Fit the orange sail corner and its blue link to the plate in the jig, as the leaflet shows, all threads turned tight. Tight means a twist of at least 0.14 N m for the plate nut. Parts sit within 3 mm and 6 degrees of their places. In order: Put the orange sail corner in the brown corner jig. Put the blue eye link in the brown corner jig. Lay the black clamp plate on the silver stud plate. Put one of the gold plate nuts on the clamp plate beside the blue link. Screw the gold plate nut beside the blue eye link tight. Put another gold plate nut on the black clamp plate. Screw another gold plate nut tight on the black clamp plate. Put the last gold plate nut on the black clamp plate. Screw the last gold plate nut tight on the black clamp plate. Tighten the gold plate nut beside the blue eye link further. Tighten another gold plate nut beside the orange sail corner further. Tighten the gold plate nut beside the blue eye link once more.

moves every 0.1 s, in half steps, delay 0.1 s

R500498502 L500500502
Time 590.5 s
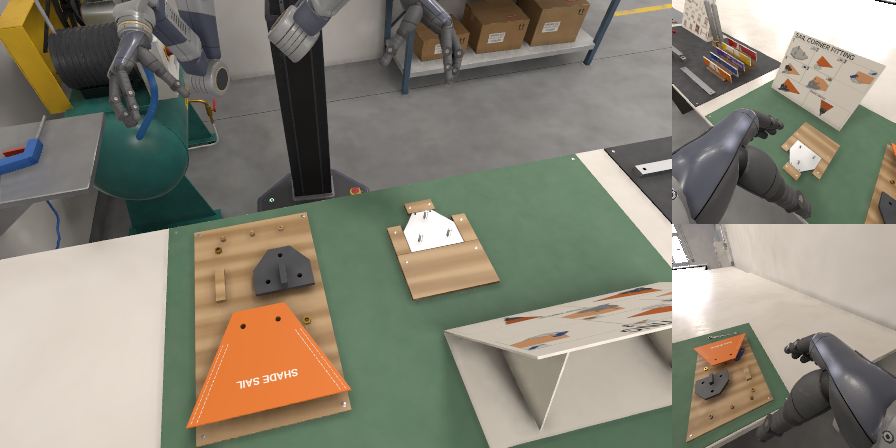C552 R415615415552571453448483416096t515488623i521606624m504606625r487607622l472604602e411653497 L533605422472575440407493535096t515512623i521394624m504394625r487393622l472396602e472620484

B503500501
L503498504 B510499503
B520498505
R503502495 B530497507
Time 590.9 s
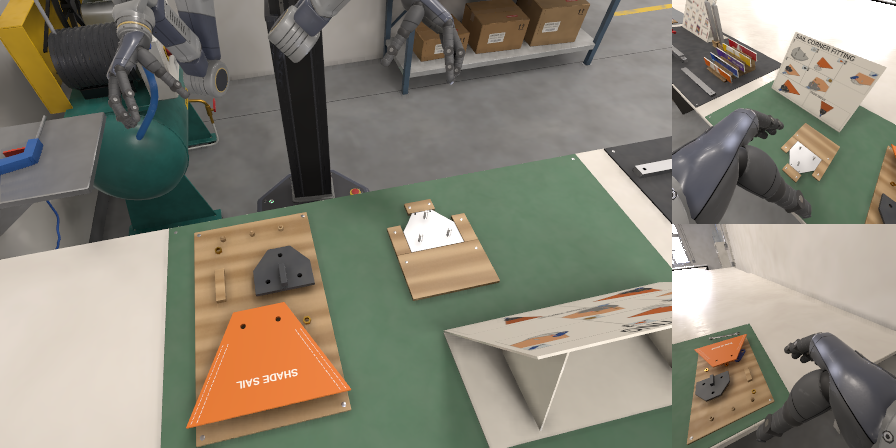C552 R415615413553571453449483416096t515488623i521606624m504606625r487607622l472604602e411653495 L534604420473575439406493534096t515512623i521394624m504394625r487393622l472396602e472620483

L500504492 B538496509
B545496511
B550495513
B553495514
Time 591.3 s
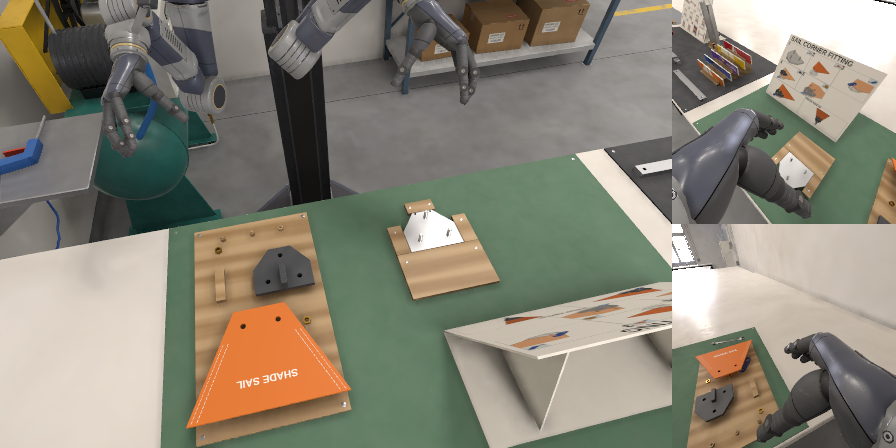C552 R420615389554571455452483414096t515488623i521606624m504606625r487607622l472604602e413653471 L538605401475575439405493531096t515512623i521394624m504394625r487393622l472396602e475620461

B554495514
B553495513
B551496513
B547496512
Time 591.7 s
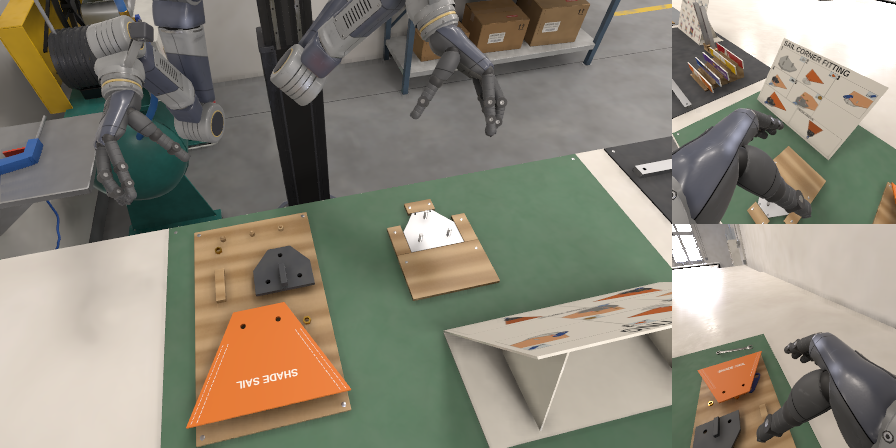C552 R426616366556571458455483412096t515488623i521606624m504606625r487607622l472604602e416653451 L544605382477575438404493527096t515512623i521394624m504394625r487393622l472396602e478620443

B541496511
B533497509
B524498506
B514498503
